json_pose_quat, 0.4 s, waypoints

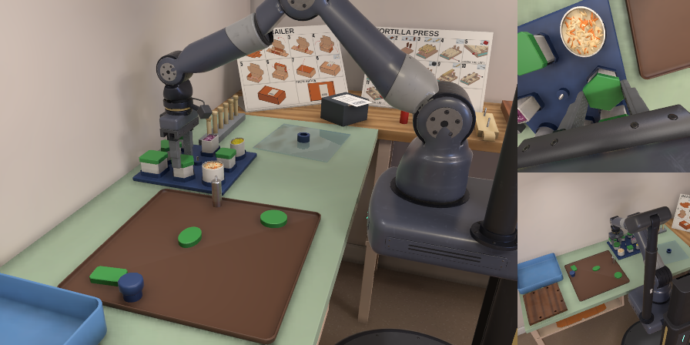R 642 38 65, 0 0 -100, 0 100 0, 53. Base. Camera 112 972 537, 30 -85 -44, -94 -33 0
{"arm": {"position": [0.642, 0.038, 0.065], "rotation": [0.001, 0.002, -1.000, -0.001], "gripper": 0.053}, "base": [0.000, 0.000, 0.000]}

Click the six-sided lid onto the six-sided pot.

{"arm": {"position": [0.641, 0.038, 0.058], "gripper": 0.040}}
